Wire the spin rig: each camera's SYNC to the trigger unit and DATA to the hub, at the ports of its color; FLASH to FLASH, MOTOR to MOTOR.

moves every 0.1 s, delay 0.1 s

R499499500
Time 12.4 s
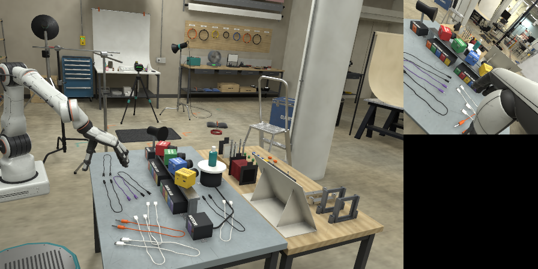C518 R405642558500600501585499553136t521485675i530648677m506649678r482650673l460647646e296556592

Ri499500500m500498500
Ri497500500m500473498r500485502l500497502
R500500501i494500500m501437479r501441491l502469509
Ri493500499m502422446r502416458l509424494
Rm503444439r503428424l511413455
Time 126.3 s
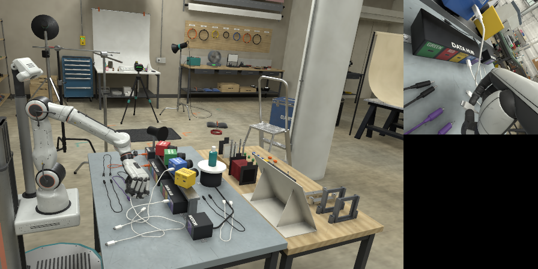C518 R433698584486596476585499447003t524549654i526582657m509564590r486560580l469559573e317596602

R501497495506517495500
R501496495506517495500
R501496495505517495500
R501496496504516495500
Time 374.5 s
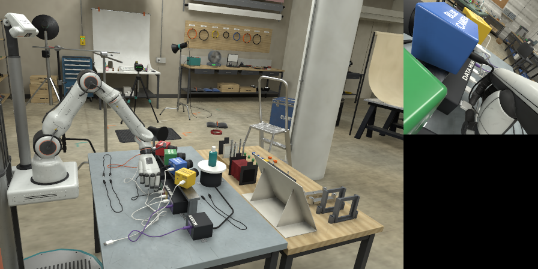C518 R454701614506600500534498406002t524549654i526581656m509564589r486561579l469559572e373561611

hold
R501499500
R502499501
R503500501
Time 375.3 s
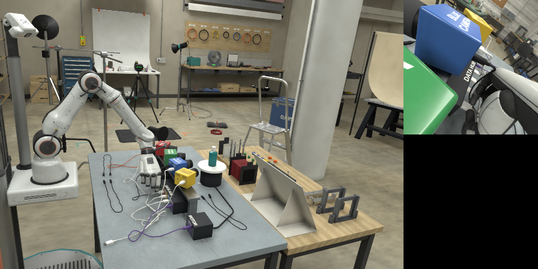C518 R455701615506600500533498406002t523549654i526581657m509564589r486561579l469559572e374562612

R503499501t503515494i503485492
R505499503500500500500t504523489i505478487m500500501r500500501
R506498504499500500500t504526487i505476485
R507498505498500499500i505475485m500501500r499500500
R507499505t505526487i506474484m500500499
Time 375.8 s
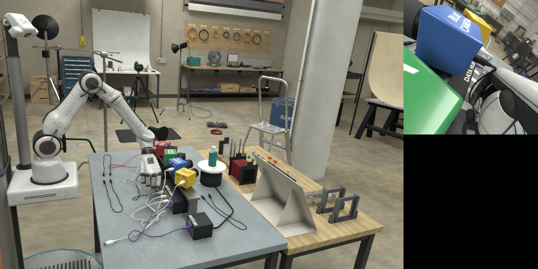C518 R455701615506600499532497405002t522550654i526582657m509564590r486561580l469559572e374563612

hold
hold
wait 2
R506499505
R507499506
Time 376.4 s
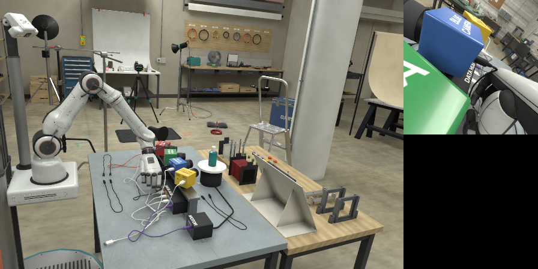C518 R456701615507600498531496405001t522550654i525582658m509564589r485561580l469559572e375563613

hold
hold
hold
R508499506499499501500
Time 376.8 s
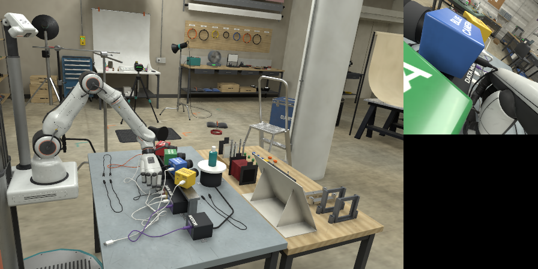C518 R456700615507600498531496405001t521550654i525582658m509564589r485561580l469559572e375563613

R509499507
hold
R506499506499498500500
hold
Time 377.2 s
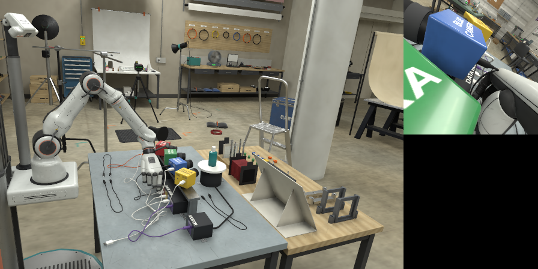C518 R457700615508600498531495405001t521550654i525582658m509564589r485561580l469559572e375563613

hold
R502499502
R499499499
R498499498
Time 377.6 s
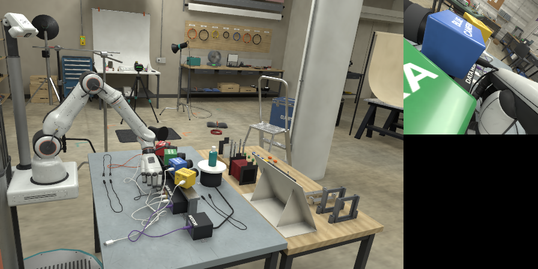C518 R457700615508600498532495405001t522550654i525582658m509564589r485561580l469559572e375563613

hold
hold
Rt504524488i505476485m500500501l500500501
Rt503511494i502489492m500499507r500500504l502497503
Rt502497499i500504497m500498512r501495508l501499506
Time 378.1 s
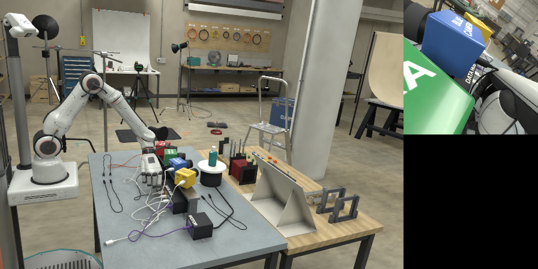C518 R456700615508600498532495405001t523550654i526581658m509563591r485561581l469558573e375563613

Rt501492501i499510499m500501511r501498507l501498507
Rt501491501i499511500m500500509l500499505
Rt501492501m500499505r500500503l500499502
Rt500498500m500499504r500500503l500500502
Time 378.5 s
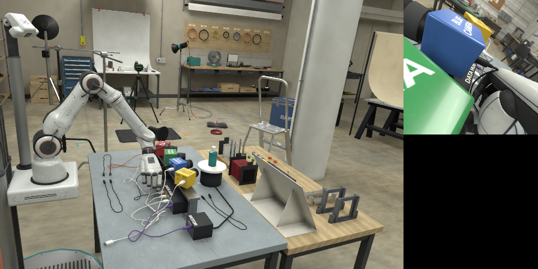C518 R456700615507600497532495405014t525541655i525591656m509562604r486558588l469556580e374563613

Rl501500502
Ri499501501r500500503l501500502
Rr500500503l501500502
R498496499l500500502
R496488499i500500501r500499502
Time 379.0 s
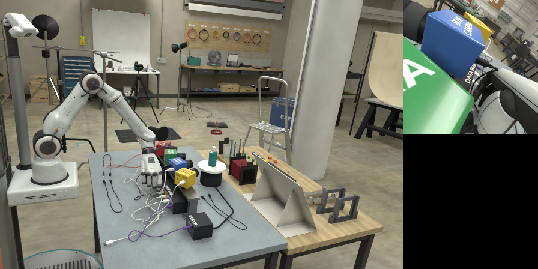C518 R456700615507600497532495405015t524541655i524592656m509562606r486558593l470556583e374562613

R491480497i500499500l500499501
R484475493
R481477491
R483482491
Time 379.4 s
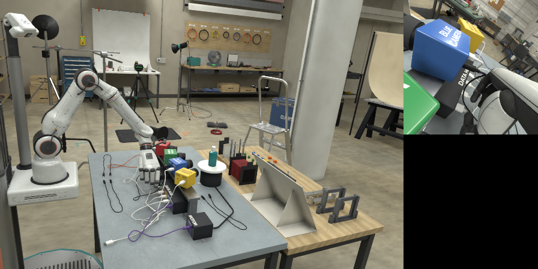C518 R451692613507600497532495406014t524541655i524592657m509562606r486557594l469555584e366557608

R489489494
R495495497
hold
hold
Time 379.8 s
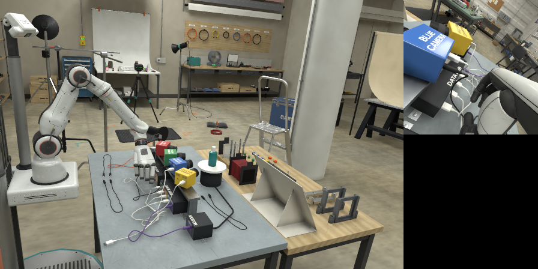C518 R447688612507600497532495406014t524541655i524592657m509562606r486557594l469555584e362555607

R499499494500504500500
R498499488500509500500
R498500483500514501500
R497500480500517501500
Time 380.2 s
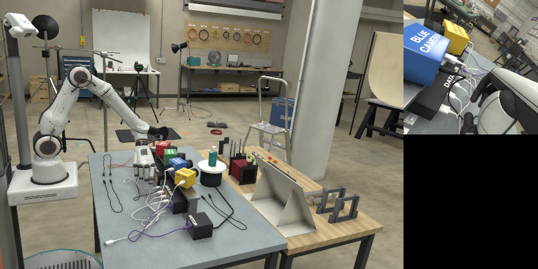C518 R447688608507600496523495403014t524541655i524592657m509562606r486557594l469555584e364555606

R497500477500518500500
R497500477500519500500
R497500477500519501500
R497500477500518501500
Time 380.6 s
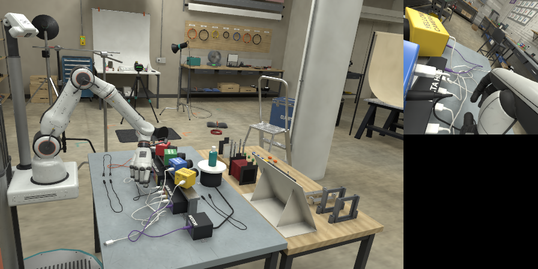C518 R445688599505600495495496400014t524541655i524592657m509562606r486557594l469555584e369557605

R497500477500518500500
R497500477500519500500
R497500477500519501500
R497500478501518501500
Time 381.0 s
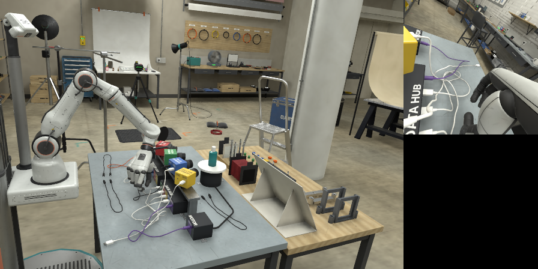C518 R444688589503600495467496406014t524541655i524592657m509562606r486557594l469555584e374559601

R497499477500518500500
R496500477500519500500
R497500477500519500500
R497499477500518500500
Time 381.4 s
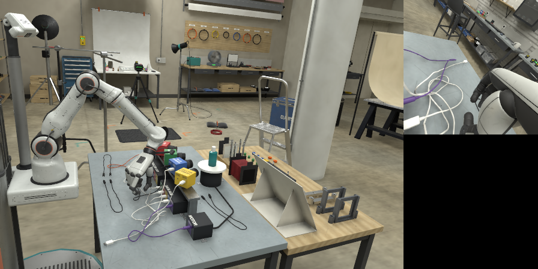C518 R442689579501600496442497419014t524541655i524592657m509562606r486557594l469555584e378561597

R496499477500518500500
R496500478501518500500
R497500477501519500500
R497499477500519500500
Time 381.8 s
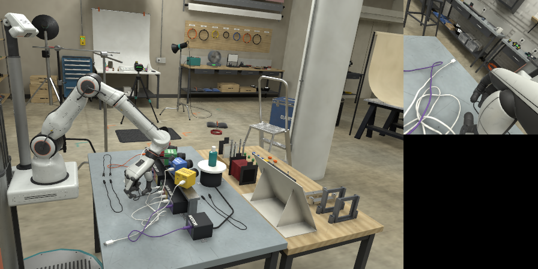C518 R440688570500600497421498438014t524541655i524592657m509562606r486557594l469555584e382563590

R496499477500518500500
R496500477500518500500
R496500477500519500500
R496499477501519500500
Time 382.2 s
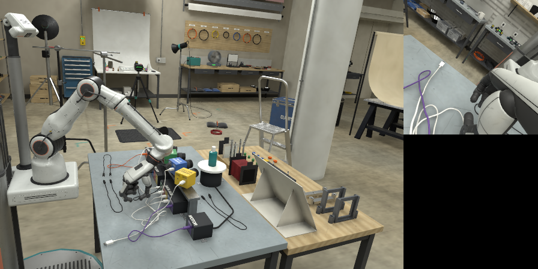C518 R439689560499600497407498463014t524541655i524592657m509562606r486557594l469555584e385566583

R497499477501519500500
R496500478500518500500
R496500477500518500500
R496500477500519499500
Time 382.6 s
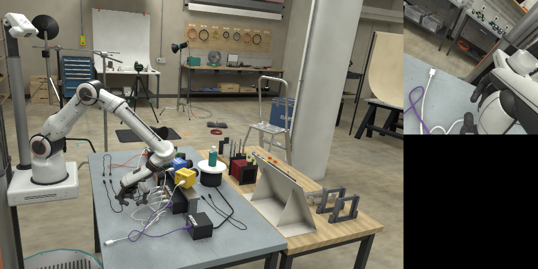C518 R437688550498600498400498491014t524541655i524592657m509562606r486557594l469555584e387569575

R496500478500518499500
R496500478500518499500
R496502477500518500500
R496503478500518500500
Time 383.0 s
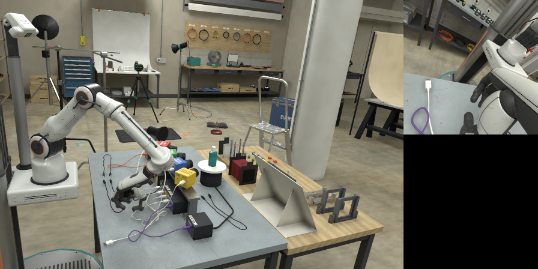C518 R435689540499600499402499520014t524541655i524592657m509562606r486557594l469555584e387571566

R496504479500518499500
R496505478500518499500
R497505478500518499500
R496506478500519499500
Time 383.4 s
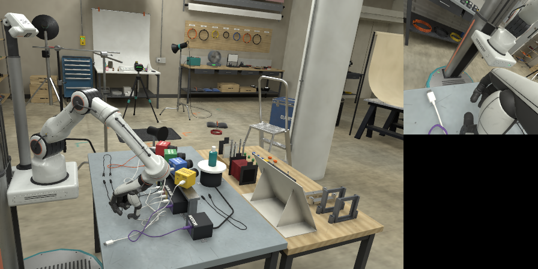C518 R434691530498600499411499546014t524541655i524592657m509562606r486557594l469555584e387575558

R496506478500519499500
R496507478500518499500
R496507478500518498500
R496506479500517498500
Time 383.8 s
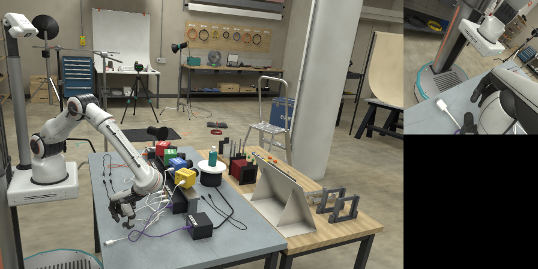C518 R432694520499600500428499570014t524541655i524592657m509562606r486557594l469555584e386579549

R496504483500514499500
R497503488500510499500
R498501494499505499500
hold
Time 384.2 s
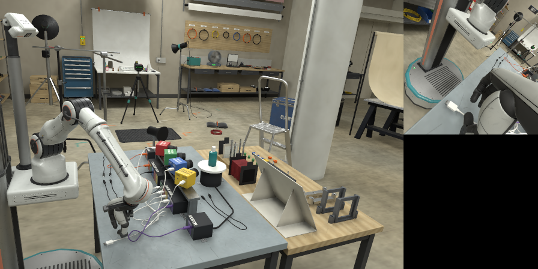C518 R431697513500600500443500582014t524541655i524592657m509562606r486557594l469555584e384581544

hold
hold
R500499501500500500500
hold
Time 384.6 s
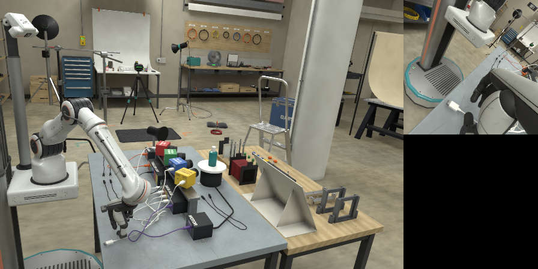C518 R431696514500600500443500582014t524541655i524592657m509562606r486557594l469555584e384580544

R497503499
R492509497
R489515495
R488518494
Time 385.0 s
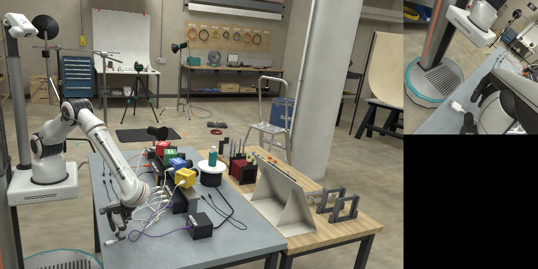C518 R429700512500600500444500583014t524541655i524592657m509562606r486557594l469555584e384581543

R491517495
R495513498
R497510500
R499508500
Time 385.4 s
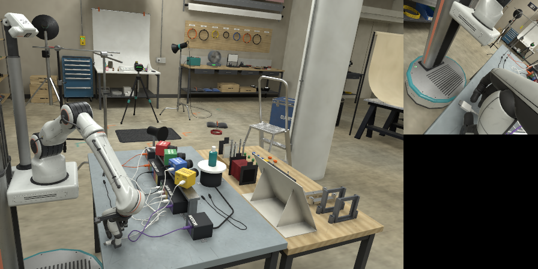C518 R426707511500600500443500582014t524541655i524592657m509562606r486557594l469555584e385584541

R499506500
hold
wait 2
Rt500505500i500496501
hold
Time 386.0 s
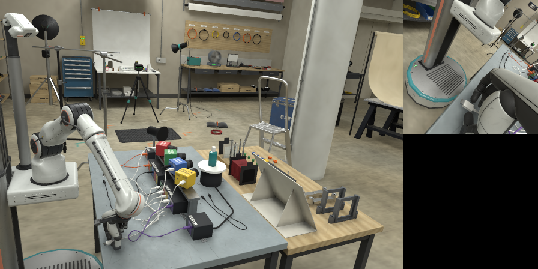C518 R426708511500600500444500583014t524541655i524592656m509562606r486557594l469555584e385585540

Ri500496501
Rt500503500i500496501
Ri501496501
Rt500502500i501496501
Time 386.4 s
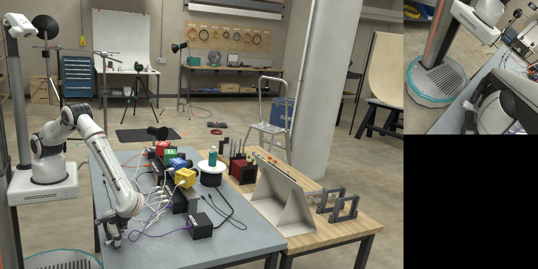C518 R426708511500600500444500583006t524547655i525587656m509562606r486557594l469555584e385585540

Rt500503500i500495501
Rt500504500
Rt500500499i499500500m499500500
Rt501502498i501498499m500500496r499501497l501501498
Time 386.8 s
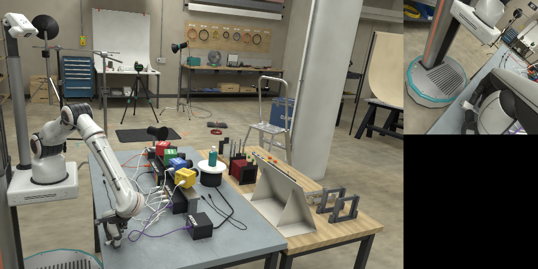C518 R426708511500600500444500583003t524548656i525583657m509562606r486557594l469555584e385584540

Rm500499495r500500496l501501496
Rt500504498i500497499r500500496
Rm500500495r500500496l501501496
Rt500503499m500500495r500500496l501501497
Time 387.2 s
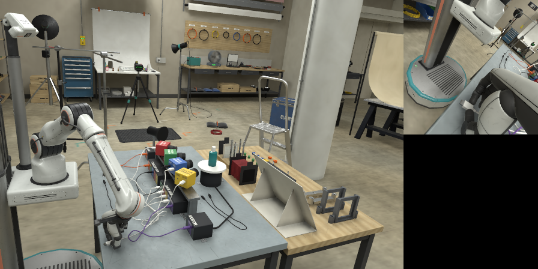C518 R426709511500600500444500583002t524549654i526583656m509561600r486557589l470556580e385585540

Rr500500496l500501497
R500495501t501506498i501494498m500500496r500501496l500501497
R500487501t502510496i502491496m500501496l500501497
R499477502t501511495i502489495m500501496r500501497l500501497
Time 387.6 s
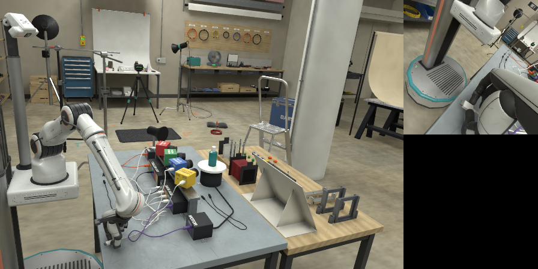C518 R426706511500600500443500582002t524549654i526582656m509562594r486558585l470558576e384583541

R499471502500498500500t501511495m500501497r499501497l500501497
R498475507500494500500m500501497r499501497
R496485513500487500500m500501497l500501498
R494492519500482501500m500501498r500502498
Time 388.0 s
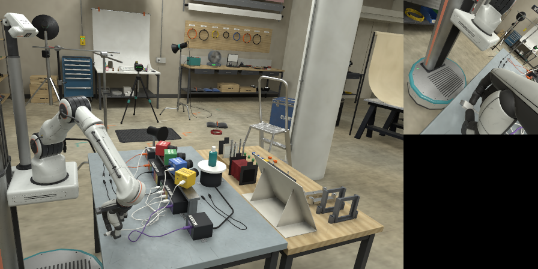C518 R425697514501600500435501576002t524550654i526582656m509563590r486558581l469559573e382577546

R494496520500481501500
R494497520500481501500
R494496519500481501500r499502499
R494496520500481501500
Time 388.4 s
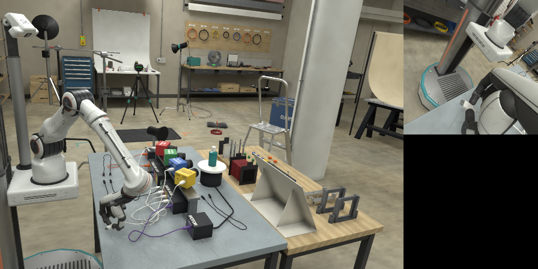C518 R423695522501600500416501554002t524550654i526582656m509564589r486560580l469560572e382572554

R494496520500482500500
R494497519500482500500
R494497520500481501500
R494496519500481501500
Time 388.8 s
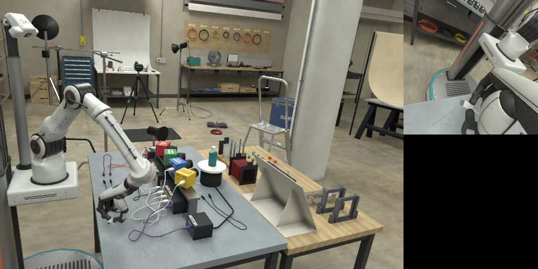C518 R421694531501600500404501528002t524550654i526582656m509564589r485561580l469560572e381567562

R494496519500481501500
R494496519500481500500
R494497520500481500500
R494497520500482501500
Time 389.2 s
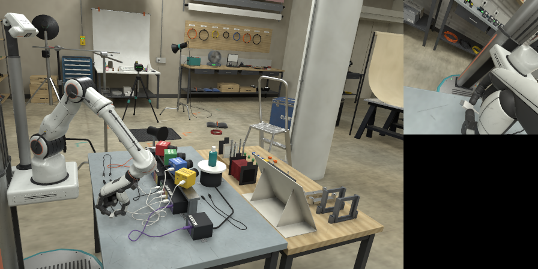C518 R419693539501600500400501499002t524550654i526582656m509564589r485561580l469560572e377562571

R494496519500482501500
R494496519500481500500
R493496519500481500500
R493496519500482500500
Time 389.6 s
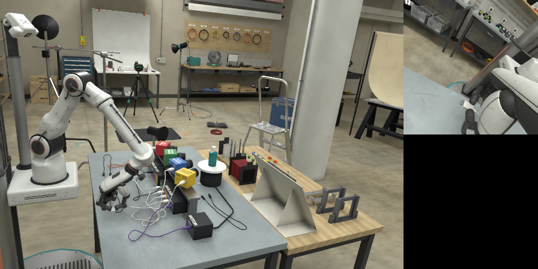C518 R417692548501600500405500470002t524550654i526582656m509564589r485561580l469560572e372558578

R494496519500482501500
R495496522501482501500
R496495525501481500500
R497494530500482500500
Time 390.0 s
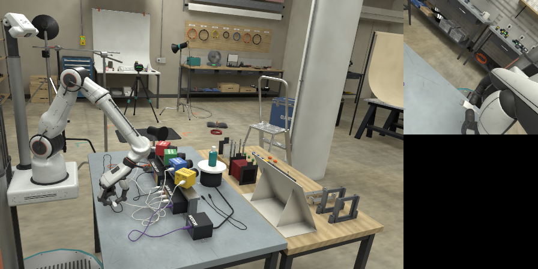C518 R415690557500600500417500444002t524550654i526582656m509564589r485561580l469560572e366554585

R498493535500482500500
R500492540500481500500
R501490545500481500500
R502489547501482501500
